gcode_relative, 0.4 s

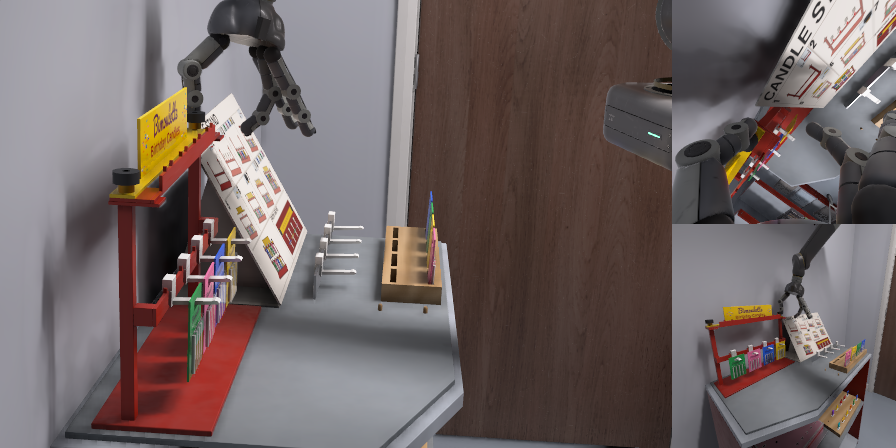R 672 -261 303, 25 7 -97, -93 -27 -26, 67, tips 0 -49 177, 30 125 157, 0 41 178, -30 124 157. Base. Camera 774 1271 564, -17 -95 -27, -99 17 4

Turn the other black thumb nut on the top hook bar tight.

G91 G1 X-16.4 Y24.1 Z-0.2 A0.0 B0.0 C0.0 S57.6
M100 (thumb) 0.0 2.9 -0.4
M100 (base) -0.2 0.0 0.0
